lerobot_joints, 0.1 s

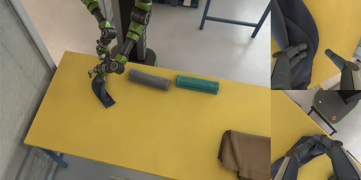R joints -42 -10 92 -38 -80 -90, 355 -55 833, -4 3 -100, -74 67 5, 0, tips 0 -7 146, 12 2 147, -12 6 148. L joints -17 19 46 77 -63 69, 526 -78 833, 6 -46 -88, 1 -89 46, 45, tips 0 32 146, 12 -30 147, -12 -30 147. Torso joints 779. Base. Camera 1323 444 2328, -45 -14 -88, -24 97 -3
{"right_j1.pos": -41.9, "right_j2.pos": -9.7, "right_j3.pos": 91.7, "right_j4.pos": -37.5, "right_j5.pos": -79.9, "right_j6.pos": -90.2, "right_grip.pos": 0, "right_thumb_x.pos": 0.0, "right_thumb_y.pos": -6.8, "right_thumb_z.pos": 146.3, "right_index_x.pos": 11.5, "right_index_y.pos": 1.8, "right_index_z.pos": 146.9, "right_middle_x.pos": -11.5, "right_middle_y.pos": 5.6, "right_middle_z.pos": 148.0, "left_j1.pos": -17.2, "left_j2.pos": 18.7, "left_j3.pos": 46.2, "left_j4.pos": 76.7, "left_j5.pos": -63.0, "left_j6.pos": 68.6, "left_grip.pos": 36, "left_thumb_x.pos": 0.0, "left_thumb_y.pos": 32.2, "left_thumb_z.pos": 145.7, "left_index_x.pos": 11.5, "left_index_y.pos": -30.4, "left_index_z.pos": 146.6, "left_middle_x.pos": -11.5, "left_middle_y.pos": -30.3, "left_middle_z.pos": 146.7, "t1.pos": 778.9, "forward.pos": 0.0, "left.pos": 0.0, "turn_left.pos": 0.0}

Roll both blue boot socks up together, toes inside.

{"right_j1.pos": -43.5, "right_j2.pos": -9.4, "right_j3.pos": 91.2, "right_j4.pos": -38.4, "right_j5.pos": -84.1, "right_j6.pos": -84.3, "right_grip.pos": 0, "right_thumb_x.pos": 0.0, "right_thumb_y.pos": 4.4, "right_thumb_z.pos": 140.9, "right_index_x.pos": 11.5, "right_index_y.pos": -5.7, "right_index_z.pos": 143.6, "right_middle_x.pos": -11.5, "right_middle_y.pos": -5.2, "right_middle_z.pos": 143.3, "left_j1.pos": -17.2, "left_j2.pos": 18.7, "left_j3.pos": 45.8, "left_j4.pos": 76.9, "left_j5.pos": -62.9, "left_j6.pos": 68.3, "left_grip.pos": 38, "left_thumb_x.pos": 0.0, "left_thumb_y.pos": 31.8, "left_thumb_z.pos": 146.0, "left_index_x.pos": 11.5, "left_index_y.pos": -31.4, "left_index_z.pos": 146.5, "left_middle_x.pos": -11.5, "left_middle_y.pos": -34.1, "left_middle_z.pos": 147.6, "t1.pos": 778.8, "forward.pos": -0.1, "left.pos": 0.0, "turn_left.pos": 0.0}
